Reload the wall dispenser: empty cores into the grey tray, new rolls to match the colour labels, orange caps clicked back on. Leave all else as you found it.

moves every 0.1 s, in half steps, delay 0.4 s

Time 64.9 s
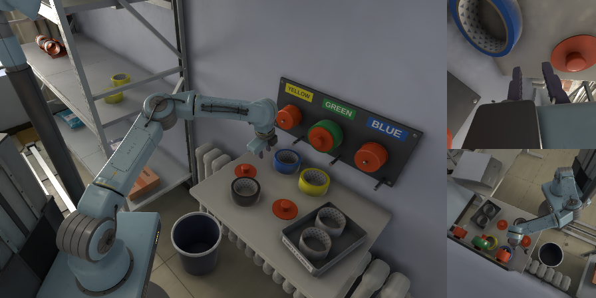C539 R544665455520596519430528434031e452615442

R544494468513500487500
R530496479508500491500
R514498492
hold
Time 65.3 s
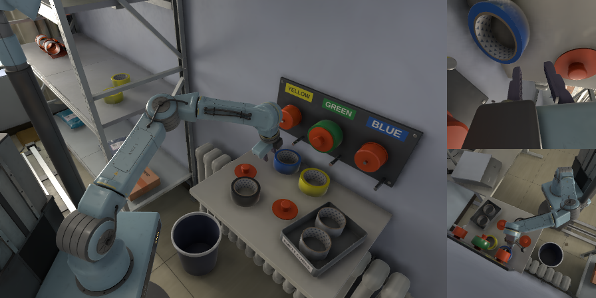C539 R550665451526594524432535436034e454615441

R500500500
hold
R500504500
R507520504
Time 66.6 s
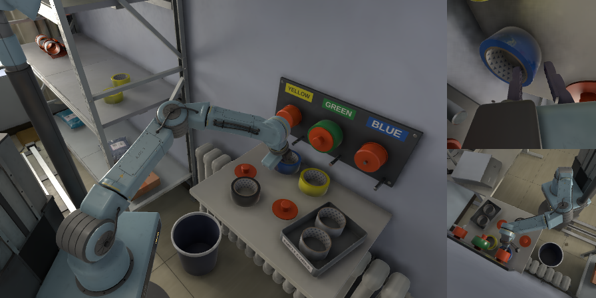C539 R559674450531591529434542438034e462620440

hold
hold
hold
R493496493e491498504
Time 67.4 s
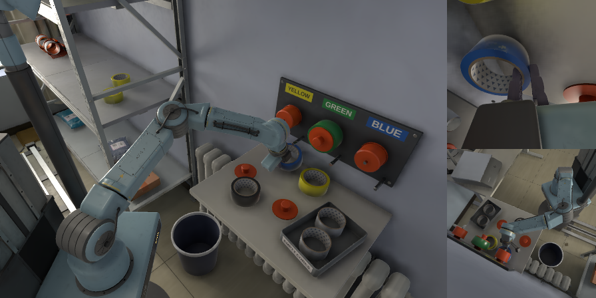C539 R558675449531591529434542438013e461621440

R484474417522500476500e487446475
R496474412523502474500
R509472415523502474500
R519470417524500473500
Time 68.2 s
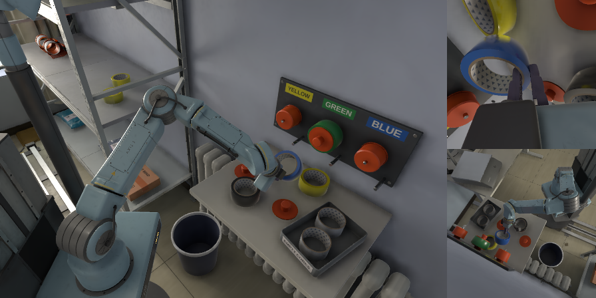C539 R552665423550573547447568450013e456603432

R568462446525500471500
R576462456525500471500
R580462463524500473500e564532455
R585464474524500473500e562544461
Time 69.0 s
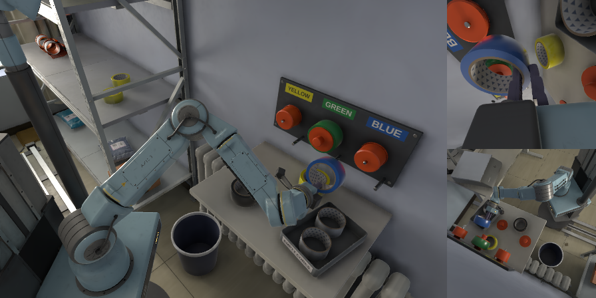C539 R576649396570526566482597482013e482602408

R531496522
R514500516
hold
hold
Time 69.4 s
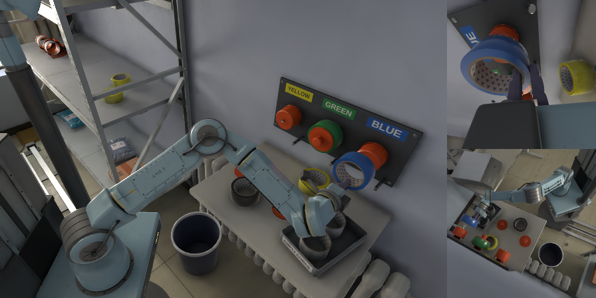C539 R595643395573502569499600499013e493612401

hold
R505500508
R511500512501502498500
R515502514
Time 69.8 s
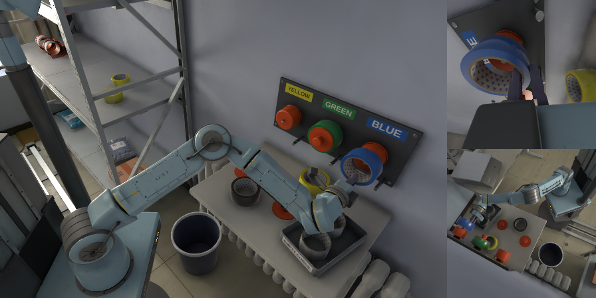C539 R599643398573500569500600500013e495614400

R515500517
R519500519e505514503
R524498522e507518504
R520500520
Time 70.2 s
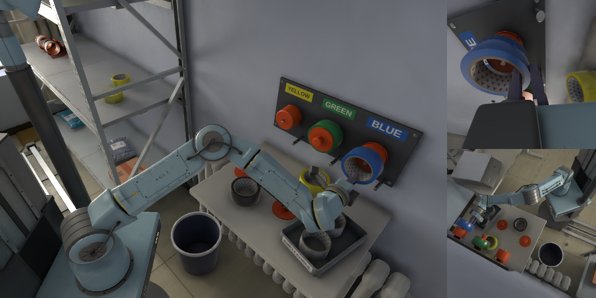C539 R601643400573499568501600501013e495615400

R515500514
hold
hold
R499498502
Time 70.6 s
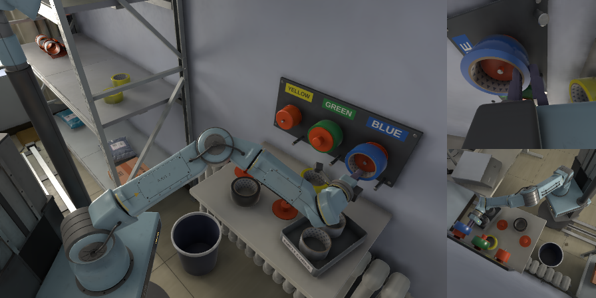C539 R605643404573499568501600501013e496617401

hold
R499498502500500500513
R500494500
R500490500
hold
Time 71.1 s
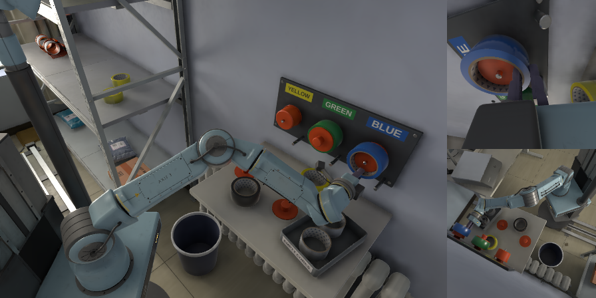C539 R607643405573499568501600501013e497619401

hold
hold
hold
hold
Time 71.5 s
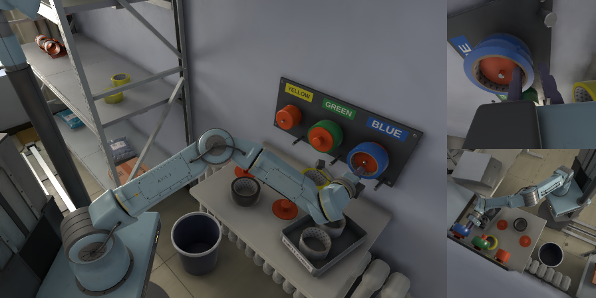C539 R607642405573499568501600501026e497618400

R489498491
R478498482
R465498473494500506500
R456502472490500512500
R451502481484498518500
R454508494478498524507e468466520
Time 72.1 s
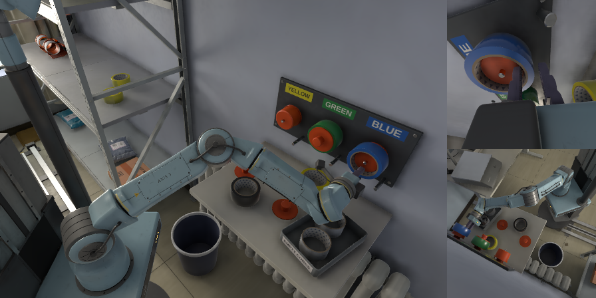C539 R606642404573499568501600501026e496617401

R456512505474500526500
R458512514476500527500
R461514520476498527500
R462516523475498529500
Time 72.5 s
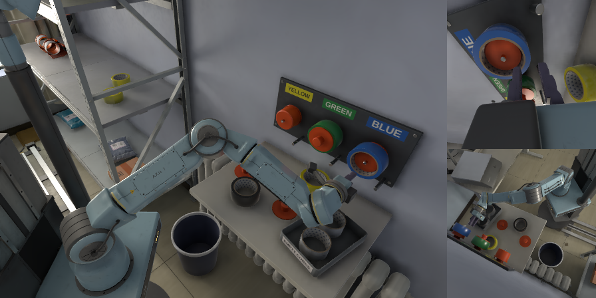C539 R597642399573510568493600493026e492610402

R467518526473500528500
R470520528474500526500e475500532
R474522531476498527500e481508530
R475524532476498527500
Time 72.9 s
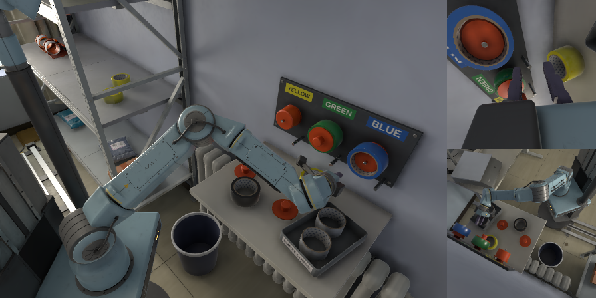C539 R588644401568537564473593475033e484603407

R478524531476500527500
R480526532476500527500
R485530531474500526500
R489532529474500526500
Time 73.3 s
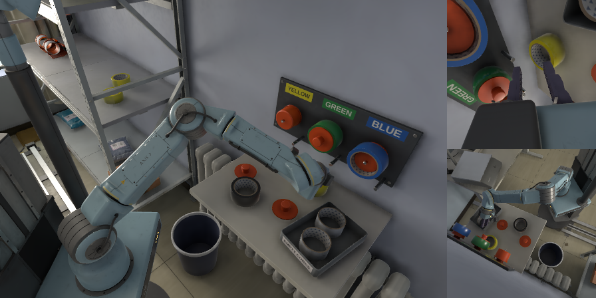C539 R581649407558561554456579458033e478602414

R493536526476498527500
R498538522477498526500
R504536517485500516500
R505530510493500507500
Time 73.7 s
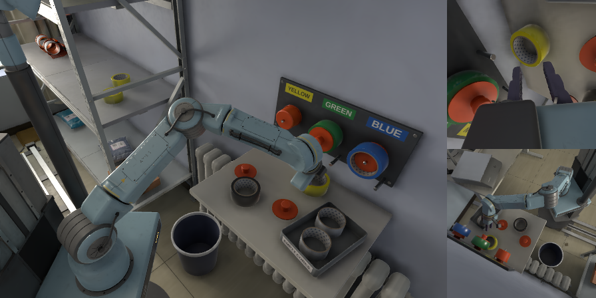C539 R576654414543581540441559445033e477606419

R502516504
R502506501
hold
hold
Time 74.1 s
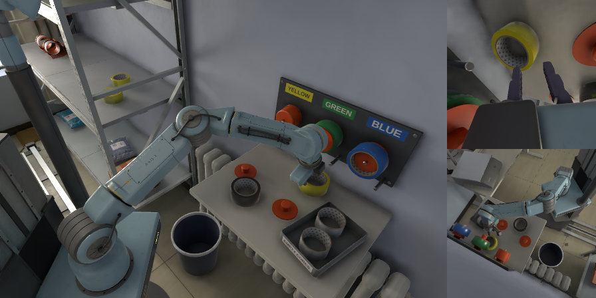C539 R576662419528592526433538437033e481614420

R503520507e502518508
R507540511e507530511
R509546513e508530510
R509538508
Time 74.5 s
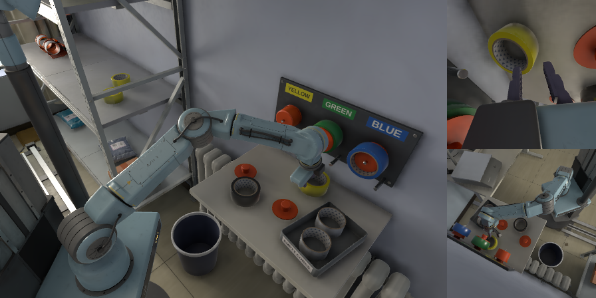C539 R576665419527593525433537436033e481615420

R506528506
R502518501500500500467
R497506498
R497504498
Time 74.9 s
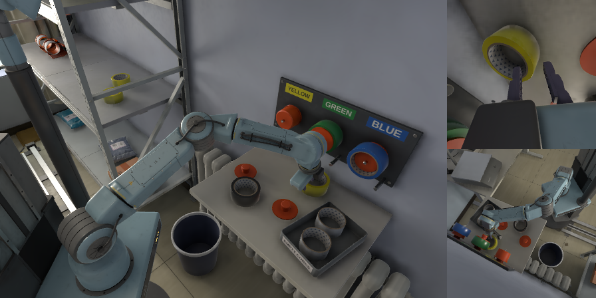C539 R577671421527593525433537436033e483620422

hold
hold
R500502500
hold
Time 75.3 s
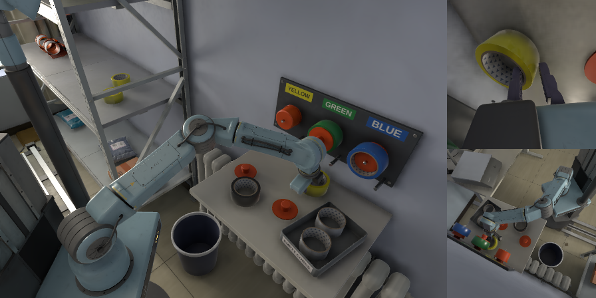C539 R578676421527593525433537436021e483622423

hold
R500490500
R497476501501500498500
R481466500507500493500
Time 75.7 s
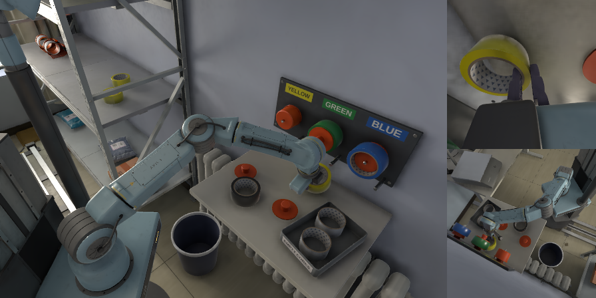C539 R577675421527593525433537436013e483622423

R464464501513500487500
R451468502520500480500e438448527
R443476504523500474500e432450528
R441482507524502473500
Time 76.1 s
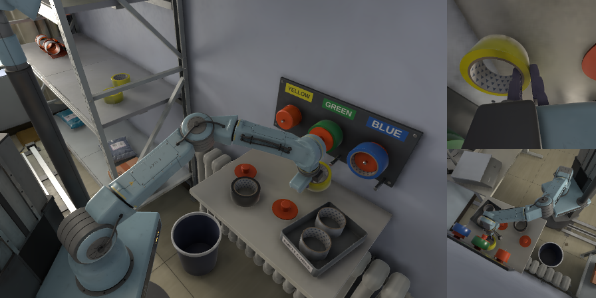C539 R577672421528592526433539436013e483620422

R440482509526502474500
R442480513525500476500
R442478517524500473500
R444474521524500473500e445474512
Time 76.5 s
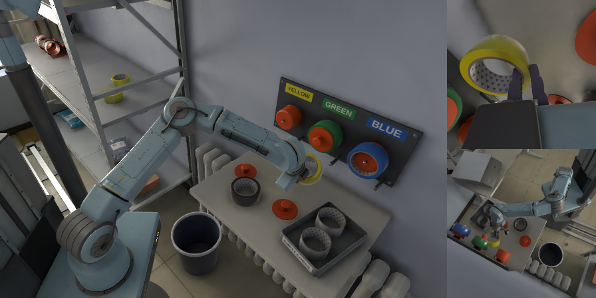C539 R566666422542581540441558444013e470610427

R449470524526500474500
R456466532526500474500
R459462538524500473500
R469460545524500473500
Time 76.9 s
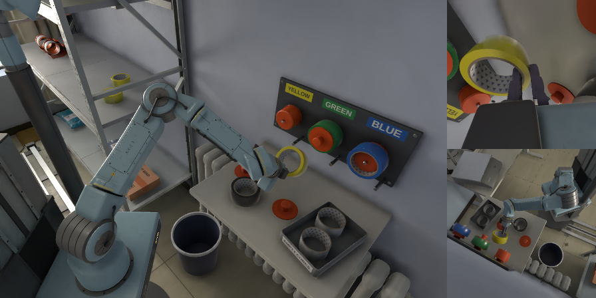C539 R553661426557562554455579458013e457600430

R478458550527500472500
R490462553526500474500
R501462555524500473500
R515466559523500474500
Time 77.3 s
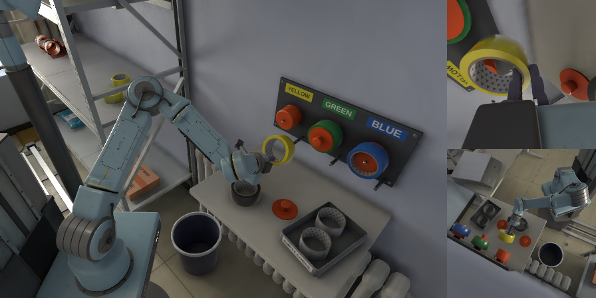C539 R544653433567538564473593474013e446596433

R526474557521500478500
R527486543513500487500
R522496526e507520511
R512500510
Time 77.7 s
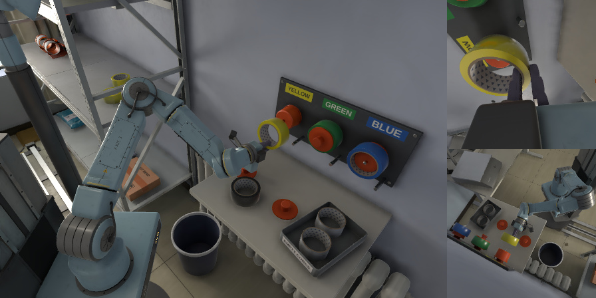C539 R542645445572511568492599492013e439599438

R505500503
hold
hold
R506500506500502500500
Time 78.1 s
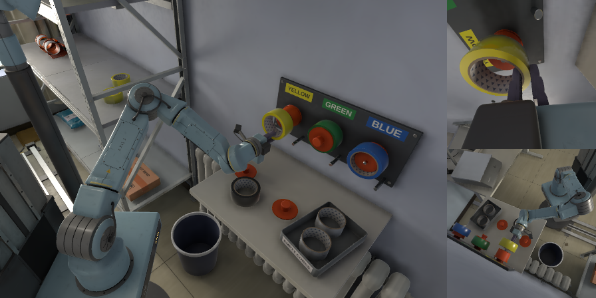C539 R547642453572500569500600500013e441606442

R512502510
R515502514
R516500515
R519500519
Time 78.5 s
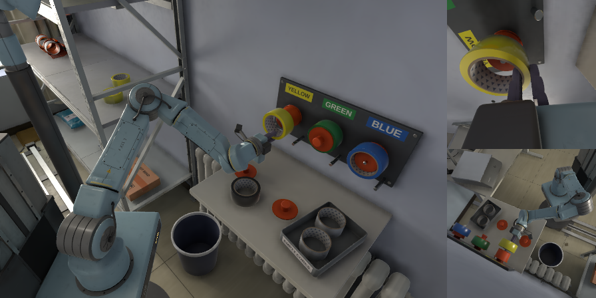C539 R548642453573500569500600500013e441606442

R522500521
R519498519
R515498514
R507500507
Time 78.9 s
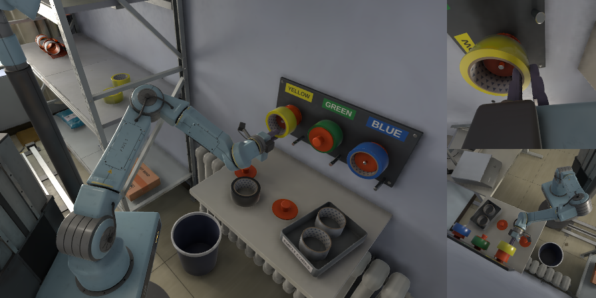C539 R551643456573500568500600500013e442607442

hold
hold
R500494500500500500513
R500490500
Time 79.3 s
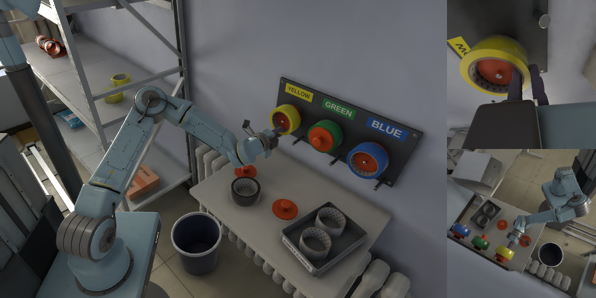C539 R555642460573500568500600500013e445609442

hold
hold
hold
hold
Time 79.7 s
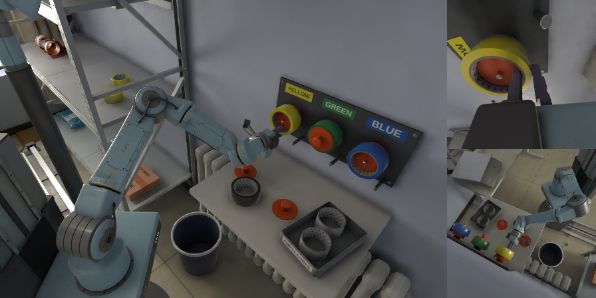C539 R555642460573500568500600500021e445609442

hold
R491498492
R480498480
R469498466495500504500
R465500454489500510500
R473502452485500516500
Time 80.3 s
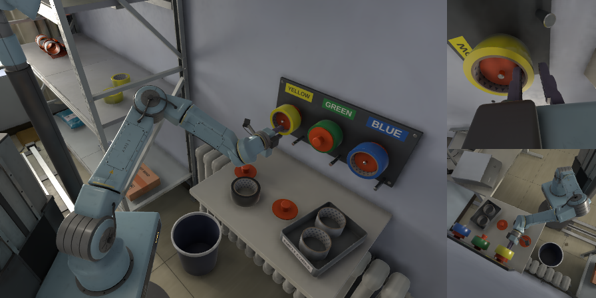C539 R555641460573500568500600500026e445608442

R483510456479498525518e493454470
R493512455476498527500e501456465
R498512454474500526500
R502514456474500526500
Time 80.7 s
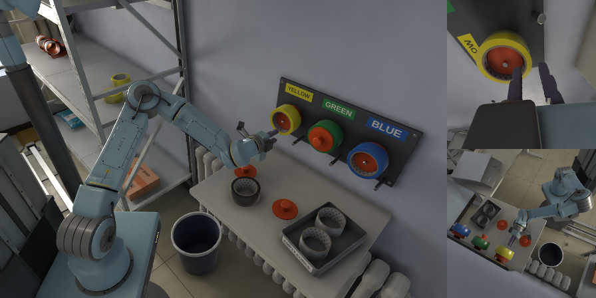C539 R548641452573507568495600495026e441603440

R505514456476500527500
R507514455476500527500
R509516456476498527500
R509518456476498527500
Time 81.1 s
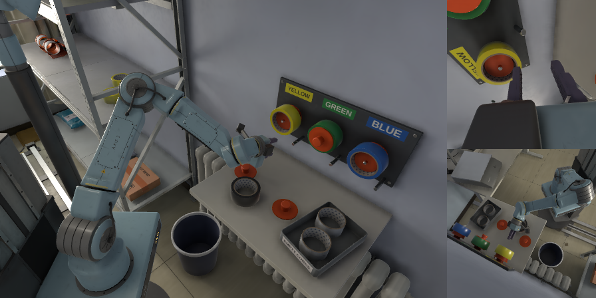C539 R547644442569533564476594477044e441593432

R511518457475500524500
R511520460475500524500
R512520458476500527500e535514496
R513522456475500529500e539520499
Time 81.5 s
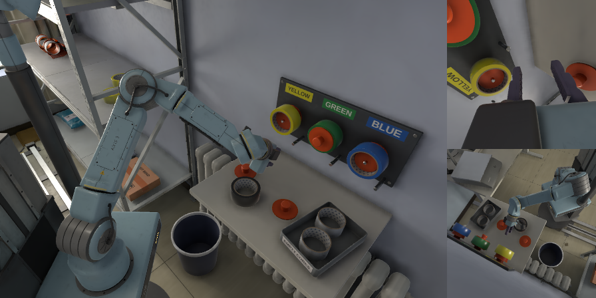C539 R549647432559558556458582461044e445587425

R514524459474498526500e542524498
R513524461476498527500
R515524462476500527500
R515526462475500524500
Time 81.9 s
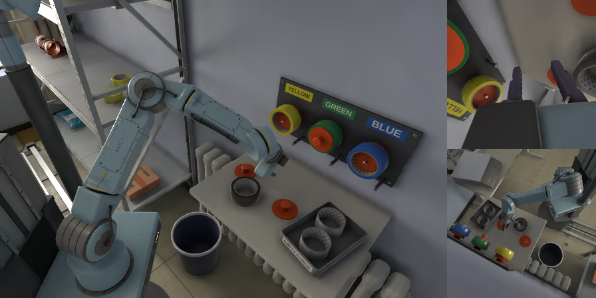C539 R551651422546578543443563447044e451587422

R514530464477498526500
R511532467476498527500
R513534468474500526500
R510538473475500524500
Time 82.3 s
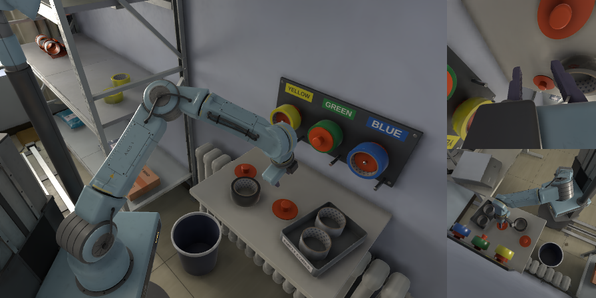C539 R554657414529592527433539437044e461593421

R507542478478500524500
R503538488488500516500
R500532496494500506500
R499516497
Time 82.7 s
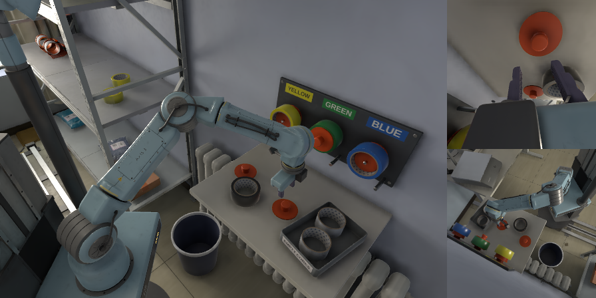C539 R557664406510599509428513432044e471601420

hold
hold
hold
R500516500e503512507
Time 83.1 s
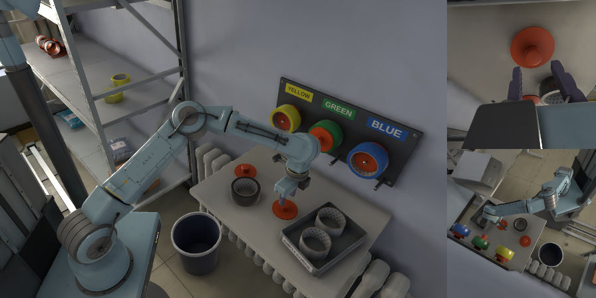C539 R557671404500600500427500432044e478608419

R501534498e506520509
R501544498e508524510
R497542498e508522510
R495532497
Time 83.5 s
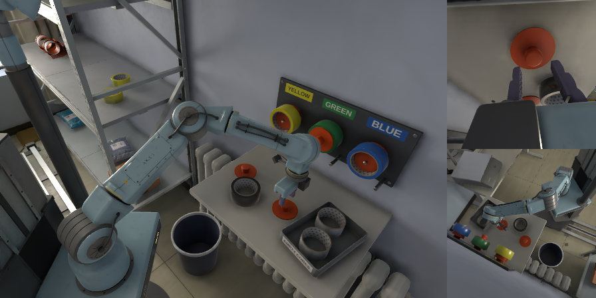C539 R558672404500600500427500431044e478609420

R497518498500500500460
R496506495500500500460
R495502497500500500460
R498498499500500500466
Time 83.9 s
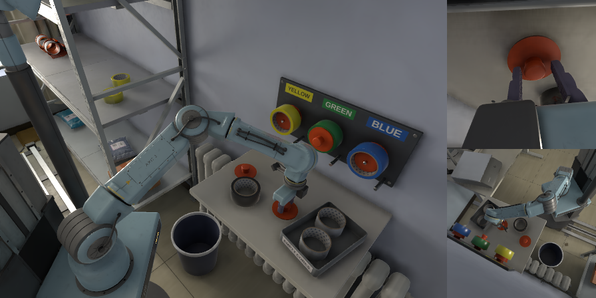C539 R557681403500600500427500431044e479613422

R500498500
hold
hold
hold
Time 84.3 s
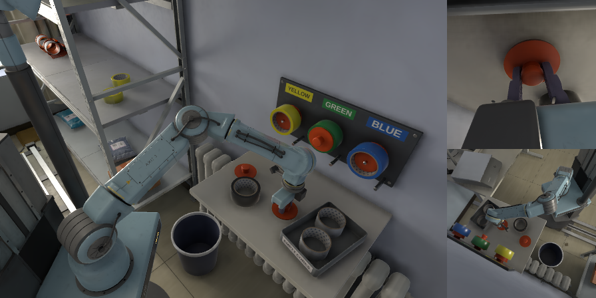C539 R556682403500600500427500431031e479614422

R500486500
R500470500503500499500
R507454497511500490500
R514446497517500480500
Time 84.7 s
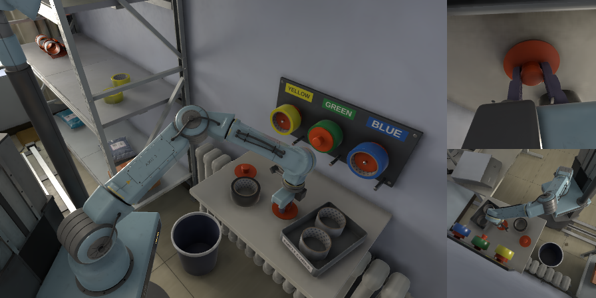C539 R557682403500600500427500431030e479614422

R518446495523500474500
R521452492524500473500e487460480
R526454488527500472500
R528454489527500472500
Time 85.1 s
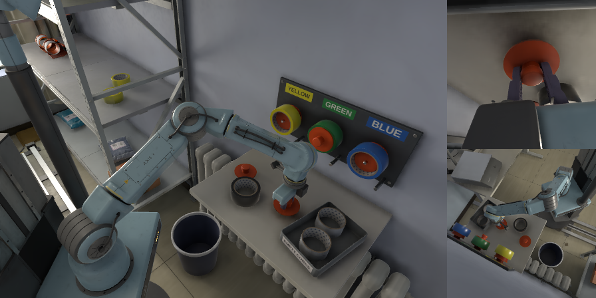C539 R558675402505600505427507432030e477610421

R529456488527502472500
R532458487525502471500
R532458487525500471500
R533458485527500472500
